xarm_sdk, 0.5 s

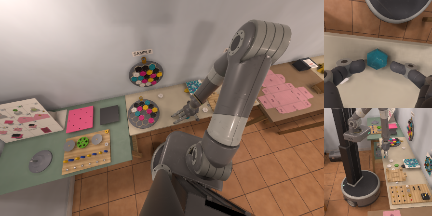R 387 83 24, -1 2 -100, -59 80 3, 47, tips 0 -36 158, 30 125 157, 0 34 161, -30 120 161. Base. Head 19 64. Camera -1 176 877, 41 14 -90, 32 -95 0
arm.set_servo_cartesian([387.3, 82.7, 24.4, 178.5, 0.3, -143.5])
arm.set_gripper_position(261)
arm.move_thumb(0.0, -36.3, 158.0)
arm.move_index(30.3, 124.7, 156.9)
arm.move_middle(0.0, 33.8, 160.6)
arm.move_ring(-30.3, 120.5, 160.8)
base.move(0.0, 0.0, 0.0)
head.move(18.7, 64.3)

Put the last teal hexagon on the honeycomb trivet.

arm.set_servo_cartesian([387.7, 81.7, 19.6, 178.7, 0.1, -143.6])
arm.set_gripper_position(255)
arm.move_thumb(0.0, -34.3, 158.0)
arm.move_index(30.3, 124.7, 157.0)
arm.move_middle(0.0, 31.9, 160.6)
arm.move_ring(-30.3, 124.3, 157.0)
base.move(0.1, 0.0, 0.0)
head.move(18.6, 64.2)
